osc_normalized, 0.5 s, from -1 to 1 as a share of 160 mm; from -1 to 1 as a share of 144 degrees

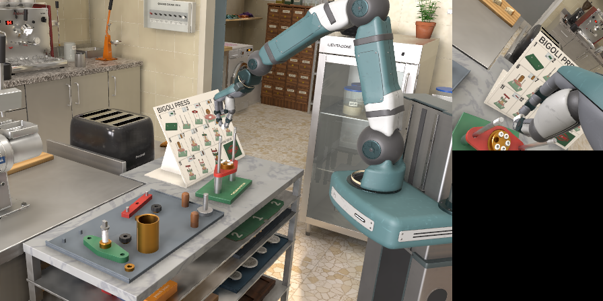R 362 -410 256, 0 0 -100, 57 -82 0, 0, tips 15 36 124, 16 58 125, 7 45 62. Base. Camera 754 992 670, -26 -91 -33, -96 26 6

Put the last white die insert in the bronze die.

[-0.087, -0.124, -0.573, 0.000, -0.003, -0.018, 1.00, 0.000, 0.000, 0.000, 0.000, 0.000, 0.000, 0.000, 0.000, 0.000, 0.000, 0.000, 0.000]
